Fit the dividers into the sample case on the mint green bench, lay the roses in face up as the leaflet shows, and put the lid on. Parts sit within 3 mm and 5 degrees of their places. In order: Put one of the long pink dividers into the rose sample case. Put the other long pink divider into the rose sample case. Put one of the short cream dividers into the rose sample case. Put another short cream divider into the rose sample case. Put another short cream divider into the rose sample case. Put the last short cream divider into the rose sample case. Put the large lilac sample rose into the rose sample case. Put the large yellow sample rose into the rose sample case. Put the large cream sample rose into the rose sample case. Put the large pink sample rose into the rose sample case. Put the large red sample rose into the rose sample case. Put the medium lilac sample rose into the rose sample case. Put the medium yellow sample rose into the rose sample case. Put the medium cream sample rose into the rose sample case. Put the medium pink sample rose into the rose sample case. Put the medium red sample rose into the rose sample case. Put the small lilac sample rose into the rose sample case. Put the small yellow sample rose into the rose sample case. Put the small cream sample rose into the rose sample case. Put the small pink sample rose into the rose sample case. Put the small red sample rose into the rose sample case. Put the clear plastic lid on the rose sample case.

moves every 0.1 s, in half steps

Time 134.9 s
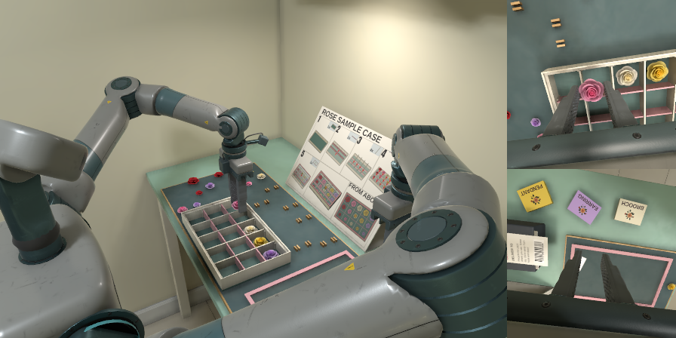C529 R565642396500600500411500454034e540566315 L480666485499600500545500411043e401587516

L513524480
hold
hold
hold
L498510498
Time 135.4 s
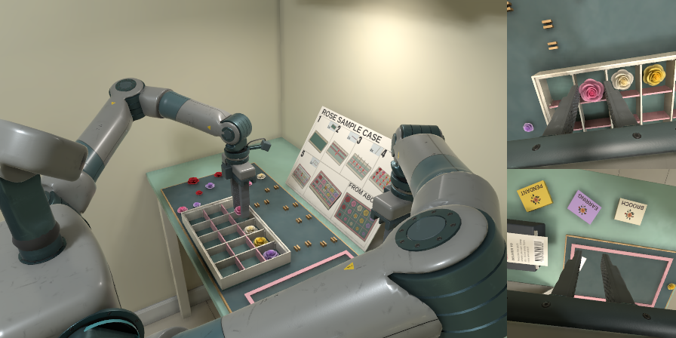C529 R565642396500600500411500454034e540566315 L481669484500600500545500411043e404588516

L500518498500500498500
L498518498
hold
hold
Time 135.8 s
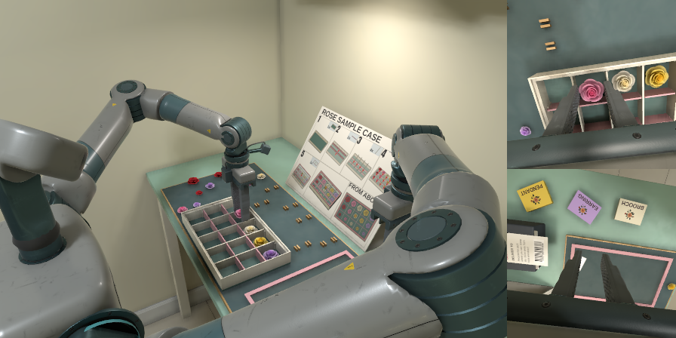C529 R565642396500600500411500454034e540566315 L481672484500600500545499411043e404589517

L500498498500500500510
hold
hold
hold
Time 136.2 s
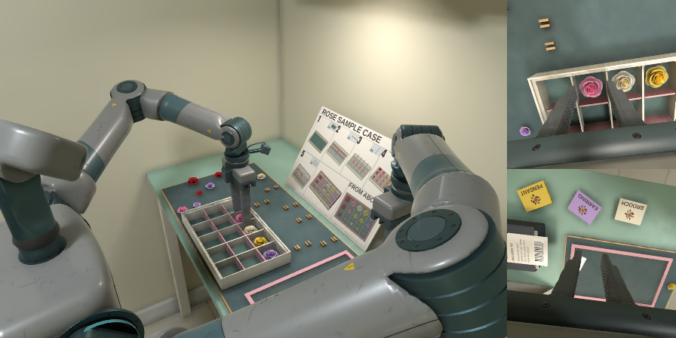C529 R565642396500600500411500454034e540566315 L481672484500600500545499411053e404589517

hold
L498488498
L496478503
L483466521502504500500
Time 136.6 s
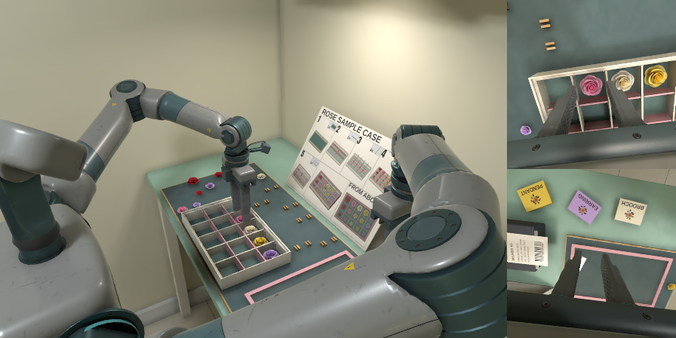C529 R565642396500600500411500454034e540566315 L481671484500600499545499411053e403589517

L466464541502508500500e456492506
L445472569500512500500e429504514
L430484589500516500500e410518519
L422496602500518500500e404526518
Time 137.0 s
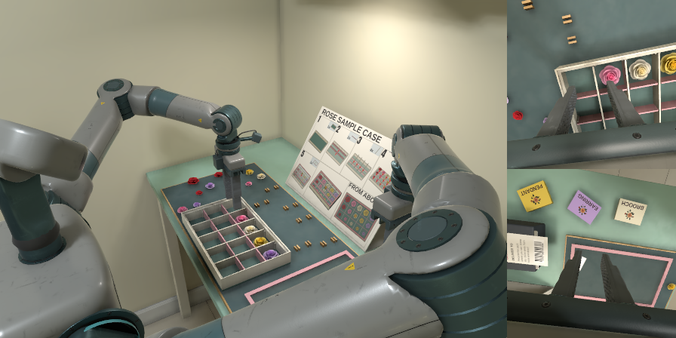C529 R565642396500600500411500454034e540566315 L474665494501600500540500408053e392589519

L419498607500518500497
L419498607500518502500
L417498607500518502496
L417498607502518502500
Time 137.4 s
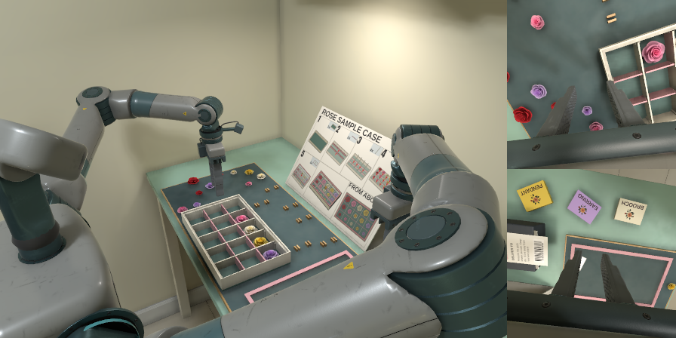C529 R565642396500600500411500454034e540566315 L460665513501600499529499404050e375595521

L417500607502518502500e423526499
L419498607502518500500
L418498605502518500500
L420504603502518502500
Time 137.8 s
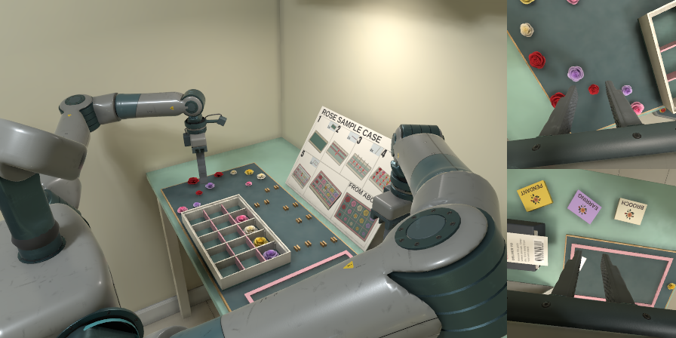C529 R564642396500600500411500454034e540566315 L446665532501600499518499402049e361600521

L425512598502518502500
L444528573502514502500
L466538543502510502500
L485530518502506502500
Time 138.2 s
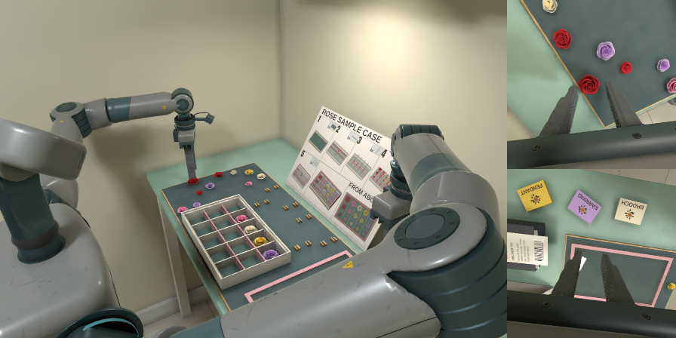C529 R564642397500600500411500454034e540566315 L435670546500600500509500400049e354605520

L495514505
hold
hold
hold
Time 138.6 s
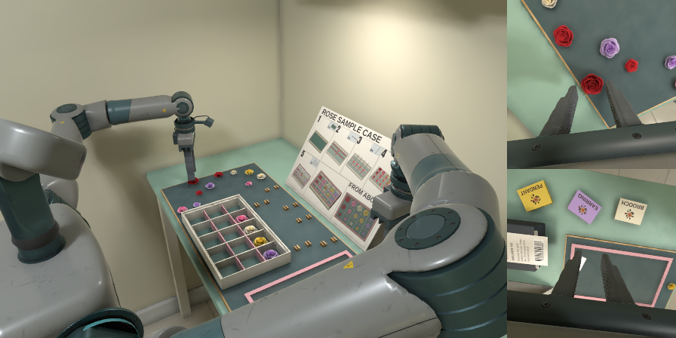C529 R564642396500600500411500454034e540566315 L435672547500600500508500400049e354606520

L499510496
L501522496500500498500
L501530496
L499528496e504502501
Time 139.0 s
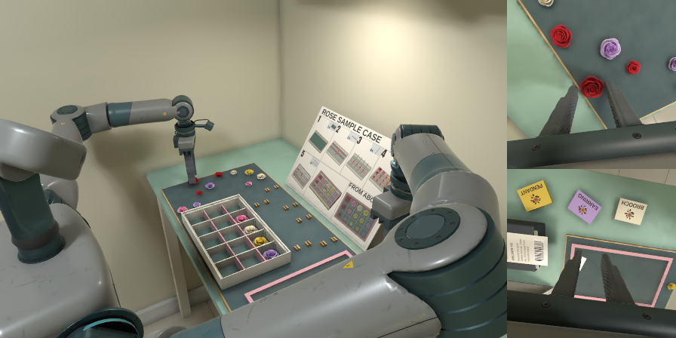C529 R564642397500600500411500454034e540566315 L435676547500600500508500400049e354607521

L499520496
hold
hold
L500496498500500500497
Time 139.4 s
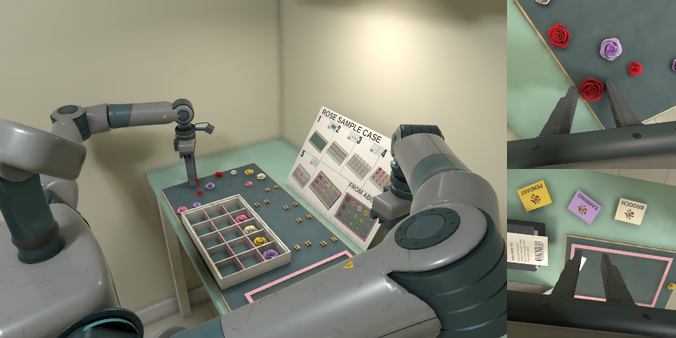C529 R564642396500600500411500454034e540566315 L435678547500600500508500400047e353607520

L500496498500500500496
hold
L499498496500500500497
hold
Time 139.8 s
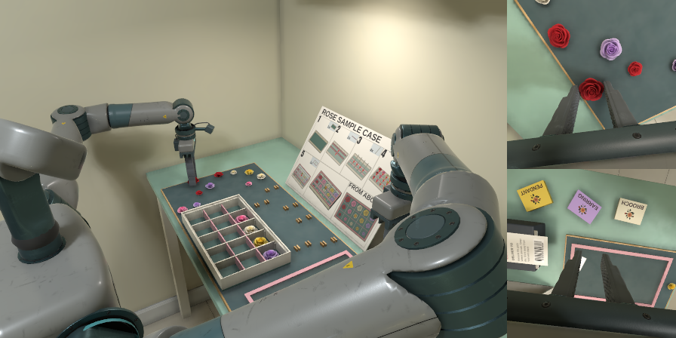C529 R564642397500600500411500454034e540566315 L435678547500600500508500400043e354607521

hold
L500498498
L500502498
L500508498
hold
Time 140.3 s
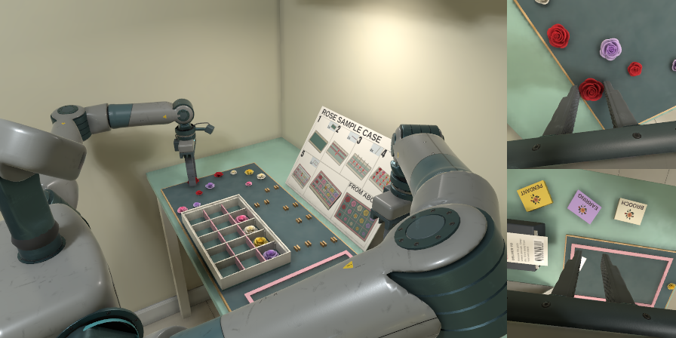C529 R564642396500600500411500454034e540566315 L435678547500600500508500400043e354607521

L500504498
L498482498
L499456496
L508426487502506500500
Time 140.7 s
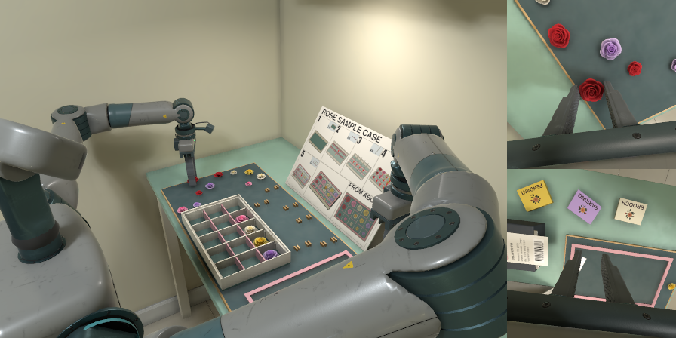C529 R565642397500600500411500454034e540566315 L435676547500600499508499400043e354607520

L520414471502512500500
L542432443500516500500
L563460420500518500500e551466505
L575484404500520502500e566466507
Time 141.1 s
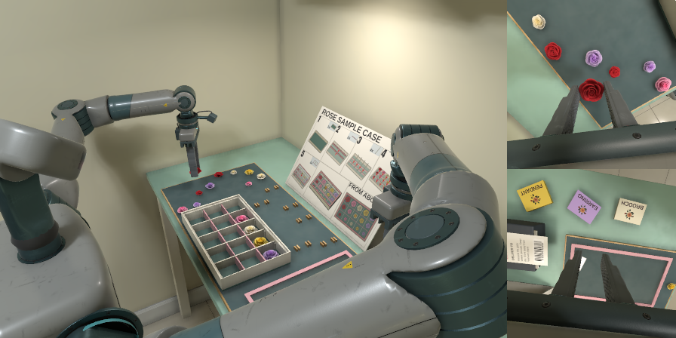C529 R564642396500600500411500454034e540566315 L441665539501600500500500400043e358602521

L580494397500522502500e572468506
L580496395500522500500e578472505
L582498395498520500500e579472503
L580498395498520500500
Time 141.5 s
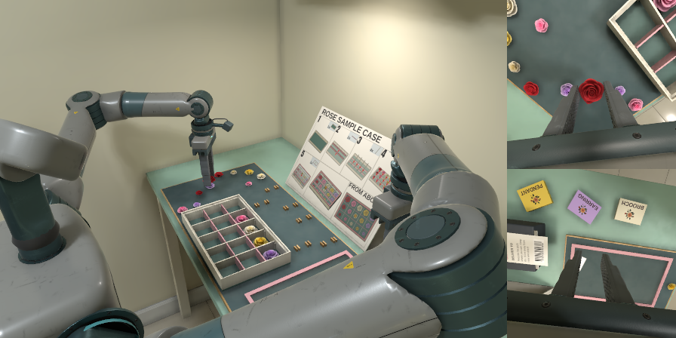C529 R565642396500600500411500454034e540566315 L455664522500600501487501401043e370596521

L582498395498520500500
L580500397500520498500
L577504402500520498500
L557516423498518498500e576490493
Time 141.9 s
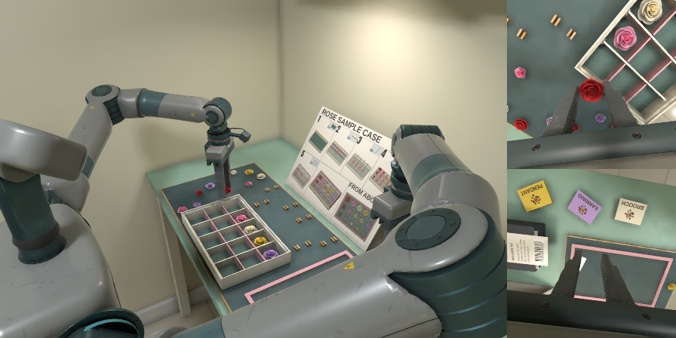C529 R565642396500600500411500454034e540566315 L469665504500600501475501403043e386593520

L539526446498514500500
L518522473
hold
L501502496500500498500
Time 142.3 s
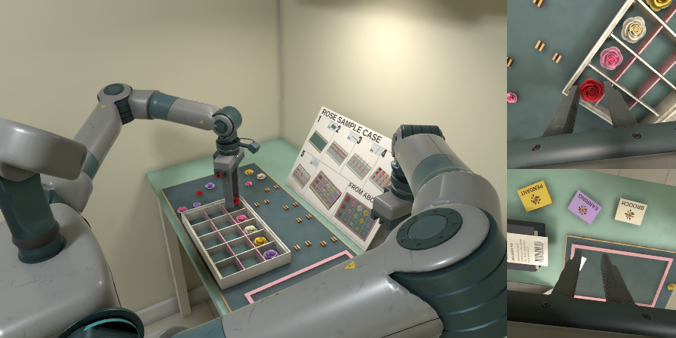C529 R565642396500600500411500454034e540566315 L474669497499600500469500405043e393592520

hold
hold
hold
L498506500
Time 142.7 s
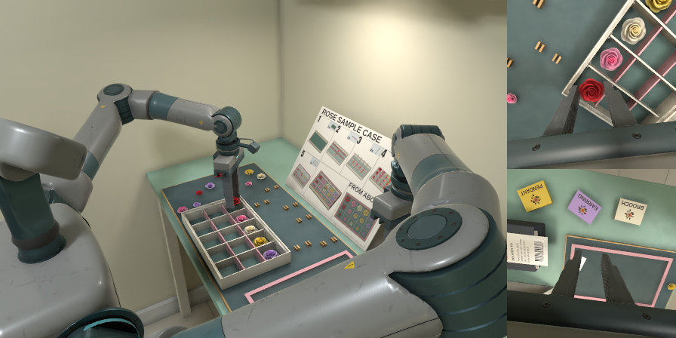C529 R565642396500600500411500454034e540566315 L474669497500600500469500405043e393592520

L498510500
L498510500
hold
hold
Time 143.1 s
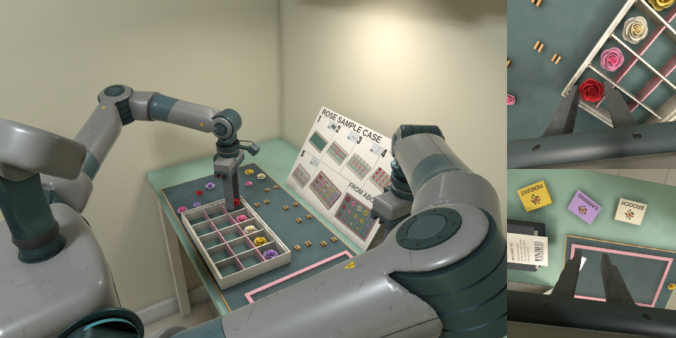C529 R565642396500600500411500454034e540566315 L474670497500600500469500405043e393593520

L500500498500500500510
hold
hold
hold
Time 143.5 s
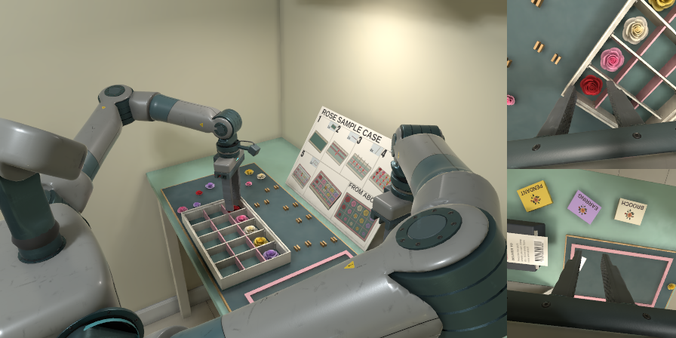C529 R565642396500600500411500454034e540566315 L474670497500600500469500405053e393593520

L498496500
L498492500
L496484503
L490474514500498498500
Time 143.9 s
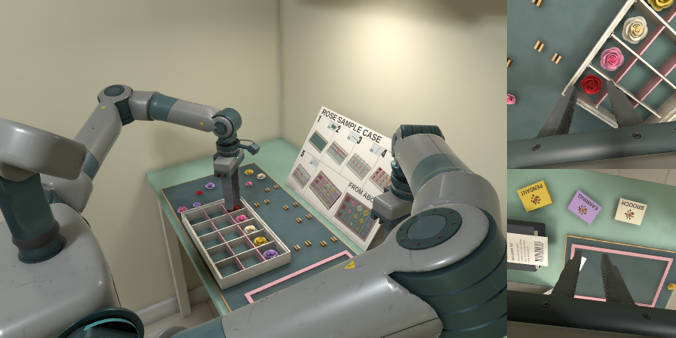C529 R565642396500600500411500454034e540566315 L474670497500600500469500405053e393593520

L479466533
L462472560500494500500
L449484582500492500500
L442494598500492500500e434514506
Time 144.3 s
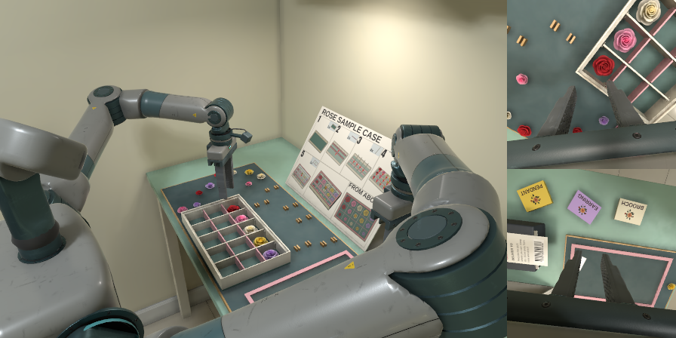C529 R565642396500600500411500454034e540566315 L468665509500600499473499404053e385594521

L440498604502492500497e438518505
L438498604502492502496e442516503
L438500602502490502500
L440506600502490502497
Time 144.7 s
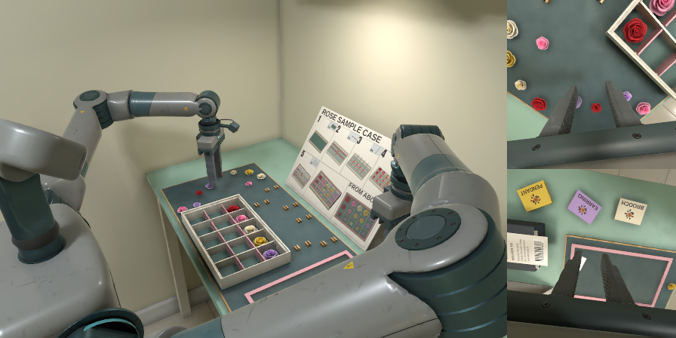C529 R565642396500600500411500454034e540566315 L458665527500600500478500403046e373597522

L445516591500492500500
L459528565500494500497
L477536538502496500500
L490528516
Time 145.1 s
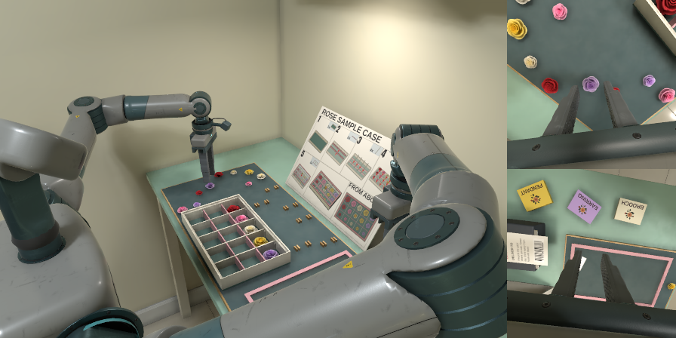C529 R564642397500600500411500454034e540566315 L451671538500600499481499402043e367601522

L496514503502498502500
hold
hold
L500498498
hold
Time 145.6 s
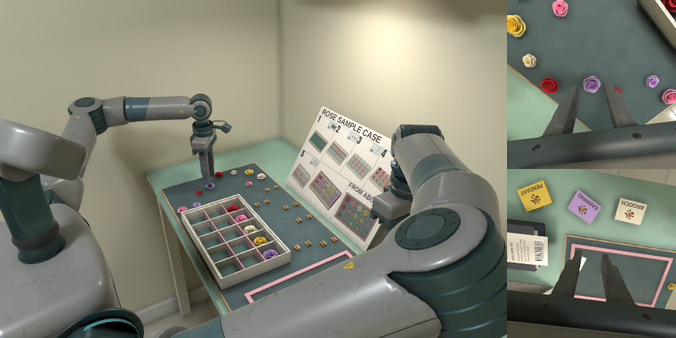C529 R564642396500600500411500454034e540566315 L451672538500600500482500402043e367602522

L500504498
L499516496
L499528496
L499532496
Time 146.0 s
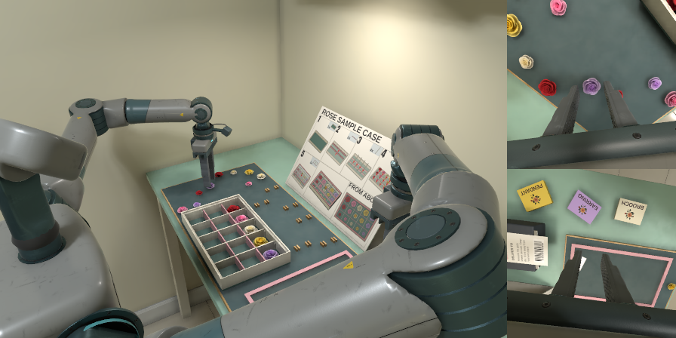C529 R565642396500600500411500454034e540566315 L451674538500600500482500402043e368603522

L500528498
L500518498
L500508498
hold
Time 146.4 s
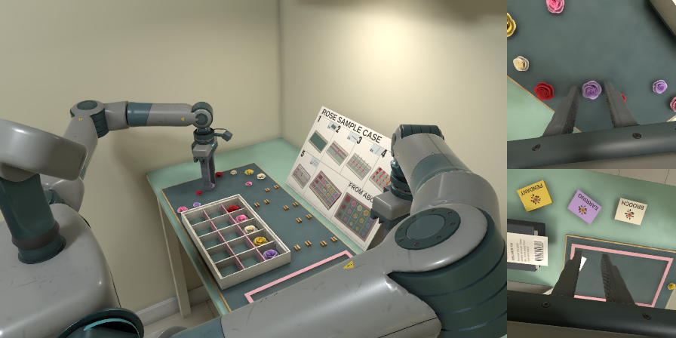C529 R565642396500600500411500454034e540566315 L451679538500600500482500402043e368605523

L500500498
L500498498500500500485
hold
hold
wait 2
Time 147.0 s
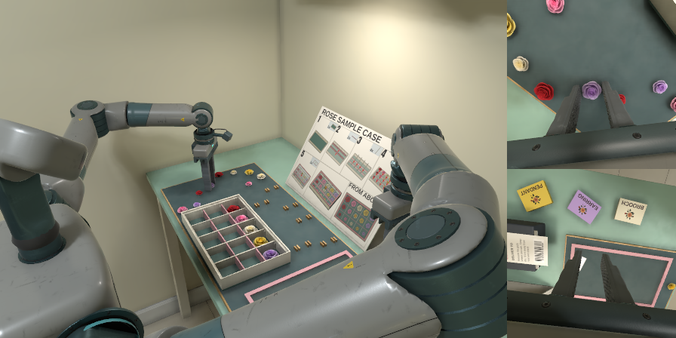C529 R565642396500600500411500454034e540566315 L451679538500600500482500402037e368605523

L500498498500500500492
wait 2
L499494496500500500504
L499474496e502486498
L499450494e501476496
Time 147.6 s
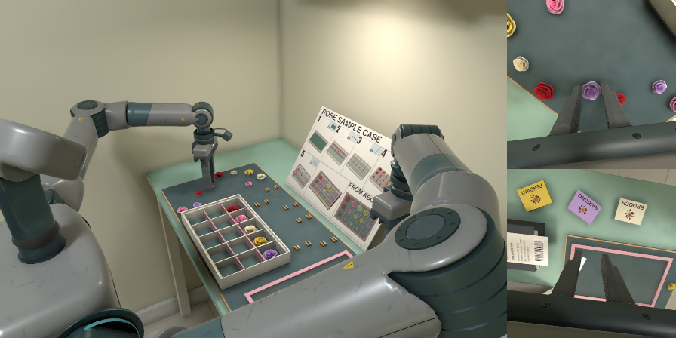C529 R565642397500600500411500454034e540566315 L451678538500600500482500402032e368604523

L504428483
L511420466500502500500
L525438434500504500500
L534464404500506500500
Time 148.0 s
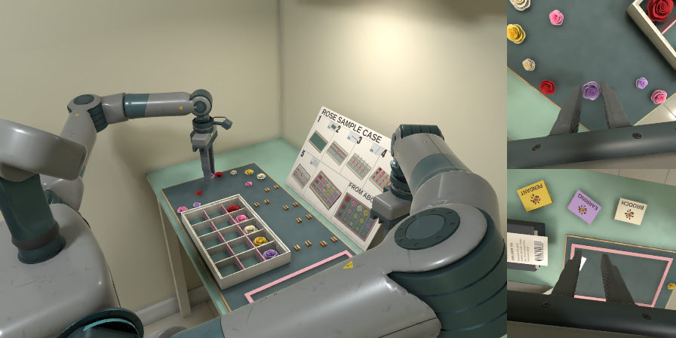C529 R564642396500600500411500454034e540566315 L452667535500600500481500402032e368599522

L542484385e542476498
L543494378500504500500e550474497
L544496376500504500500e556472496
L544498376498504500500e564474495
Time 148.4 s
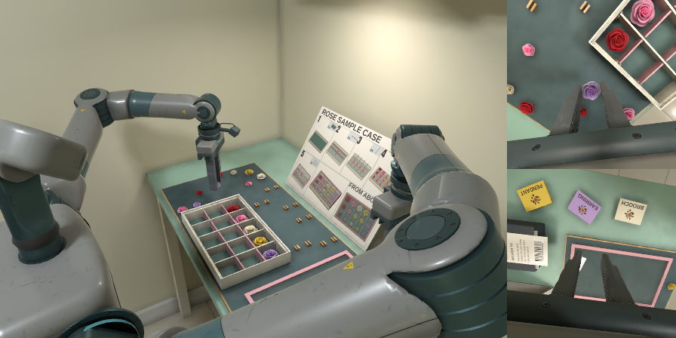C529 R565642396500600500411500454034e540566315 L461664513500600501478501402032e376595521

L544496376498504500500
L544498376498504500500
L542498377498504498500
L542498377498504498500e586474483
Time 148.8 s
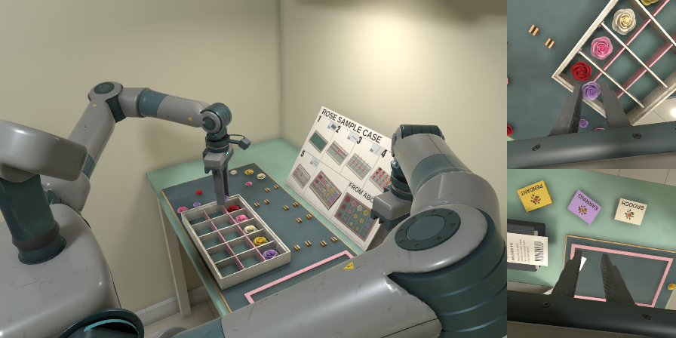C529 R565642396500600500411500454034e540566315 L467664495499600501476501403032e389590519

L542498377498504498500e592474478
L544498376498504500500e599470471
L544500376500506500500e602474467
L544498376e605474460
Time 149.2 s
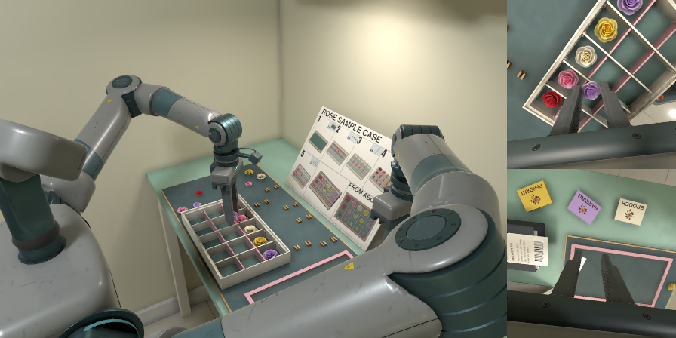C529 R565642396500600500411500454034e540566315 L475664473500600500474500403032e405585515

L542498377500504498500e605476456
L542500377498504498500e606478450
L541502379498504500500
L540506385498504500500
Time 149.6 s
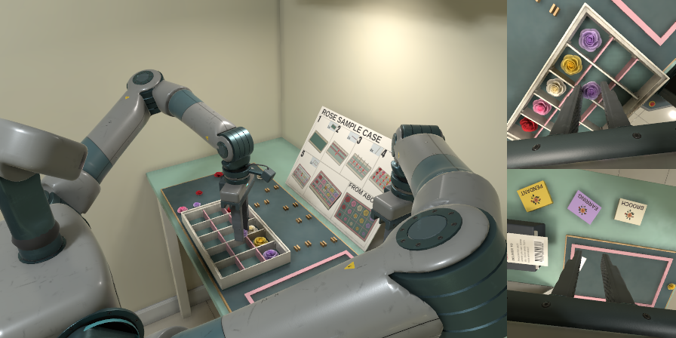C529 R565642396500600500411500454034e540566315 L484664449500600501471500404032e424580506

L530518413
L520528443498504498500
L508524473
L501514490
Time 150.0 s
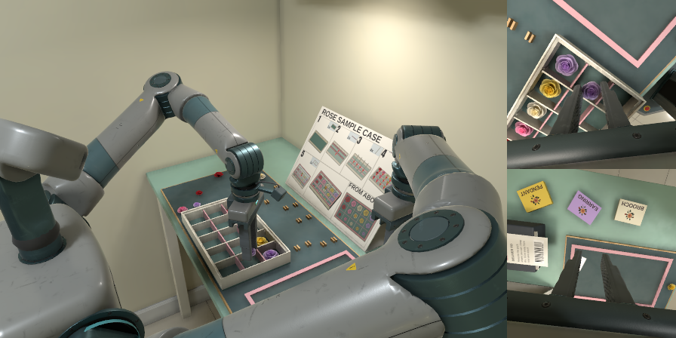C529 R565643396500600500411500454034e540566315 L488668437499600500469500405032e435581500

hold
hold
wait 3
L498498502
hold
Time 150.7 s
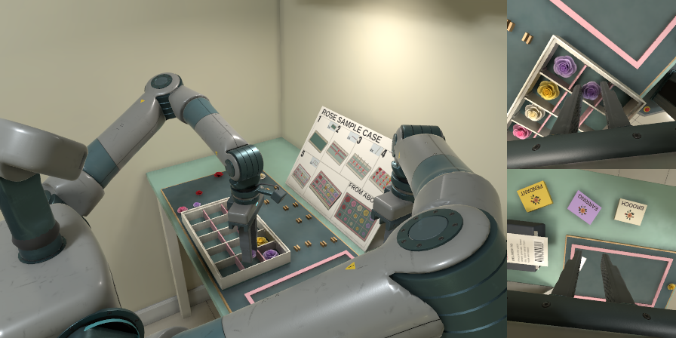C529 R565642396500600500411500454034e540566315 L488669437500600500469500405032e435581500

hold
hold
L498506500502498500500
L500512500
L500518500
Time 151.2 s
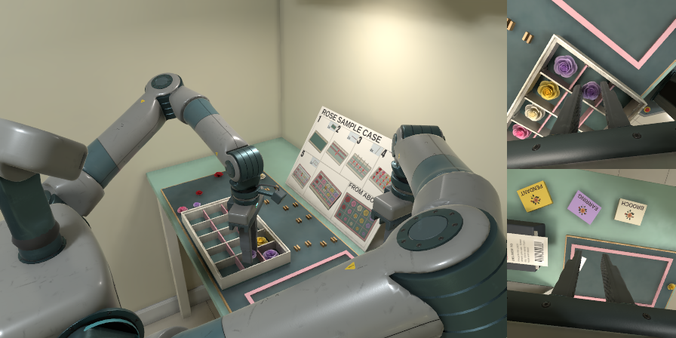C529 R565642396500600500411500454034e540566315 L488670437500600500470500405032e435581500

L500520500
L498516500
hold
hold
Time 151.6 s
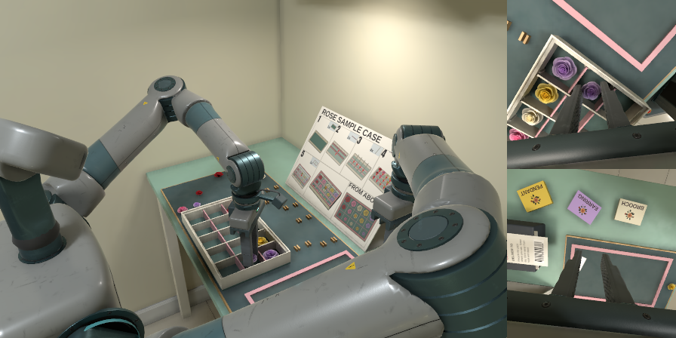C529 R565642396500600500411500454034e540566315 L489673437500600500470500405032e436583500

hold
L498512498
L498524498e506512501
L498524498
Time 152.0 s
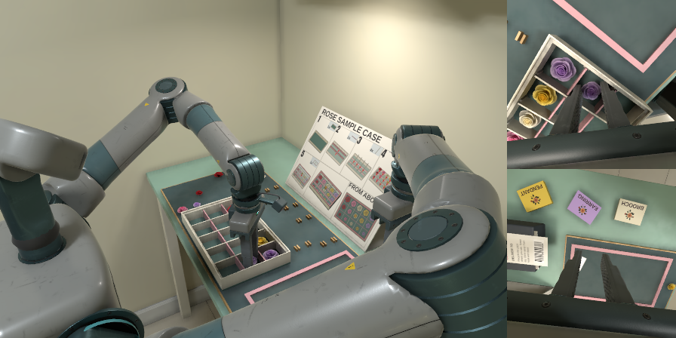C529 R565642396500600500411500454034e540566315 L489675437500600501470500405032e437584500

L498516500
hold
L498502500500500498510
L498500500500500498504
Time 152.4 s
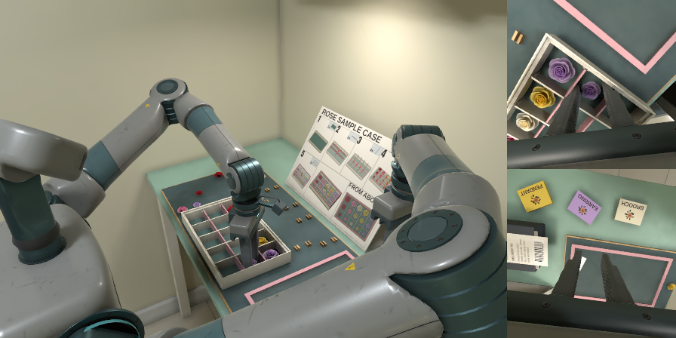C529 R565642396500600500411500454034e540566315 L489677437500600500470500405039e437585500

L498496500
L498486500500502500500
L498470500
L498456498
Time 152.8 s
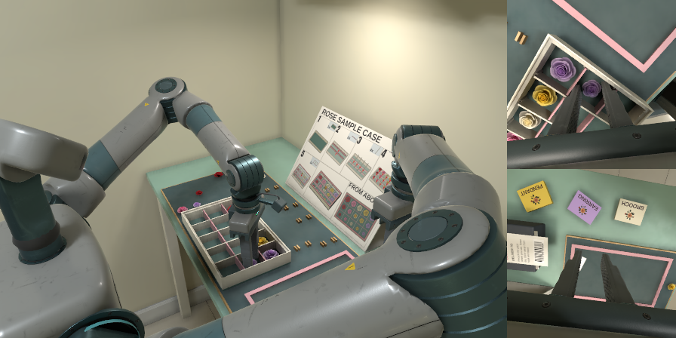C529 R565642396500600500411500454034e540566315 L489674437500600500469500405036e437584500

L497446505
L497448533
L496454567
L496470600e433506542
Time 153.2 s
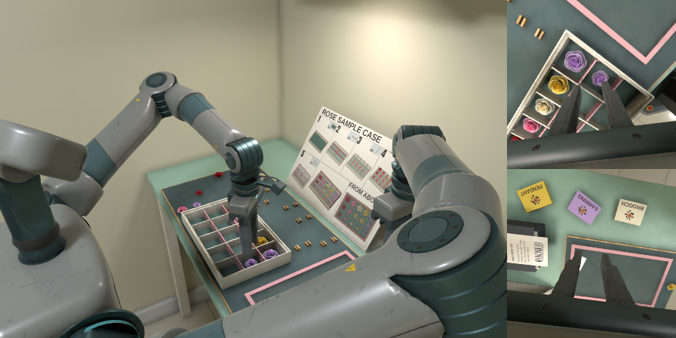C529 R565642396500600500411500454034e540566315 L489667442500600500469500405036e431581502

L493486618e426516547
L494496626e430524545
L493498630500500500508e433528540
L495498630
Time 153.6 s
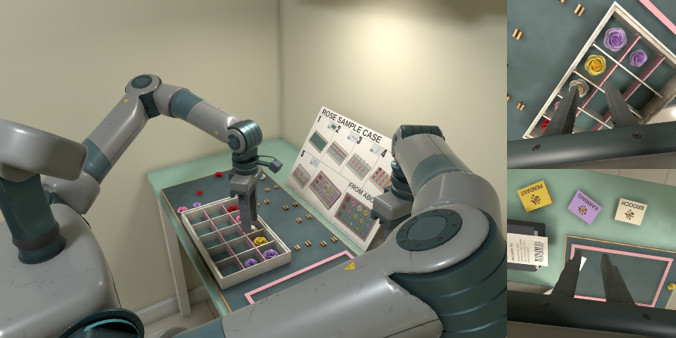C529 R565642396500600500411500454034e540566315 L488665466500600499469500405044e418584510

L493498630
L493500630
L495500630
L495498630e464522517
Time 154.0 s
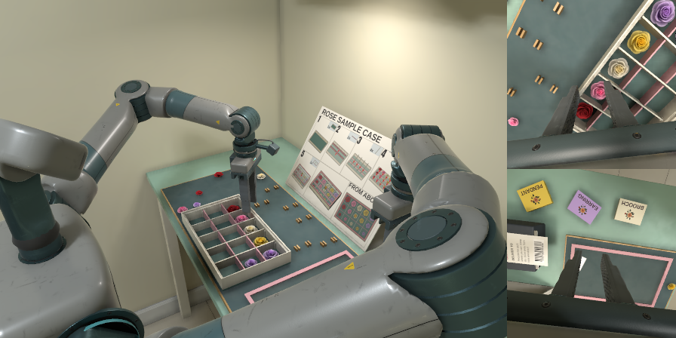C529 R565642396500600500411500454034e540566315 L488665489500600499469499405044e408589516

L495498628e471516512
L495498628
L495498628
L495498628
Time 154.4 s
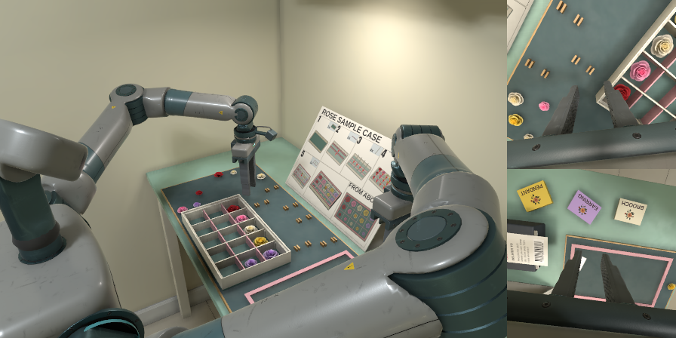C529 R565642396500600500411500454034e540566315 L487665511500600499469499405044e402592518

L495498630
L495498630
L495498628
L497498628e528512498
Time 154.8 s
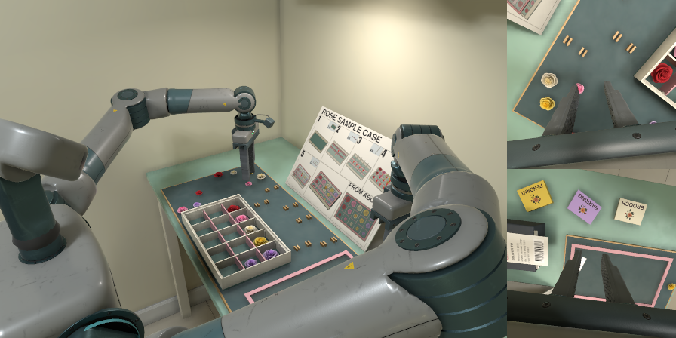C529 R565642396500600500411500454034e540566315 L486665534500600499469499405044e402596519

L497498628
L496504626
L497512616
L498528585
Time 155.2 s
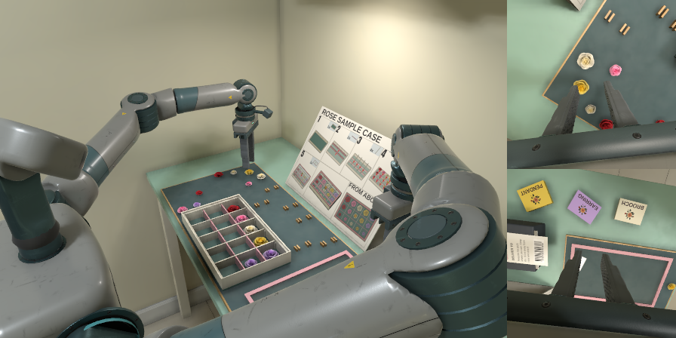C529 R565642396500600500411500454034e540566315 L486667556500600498469499405044e408599518

L499538551
L499530520
L501514506
hold
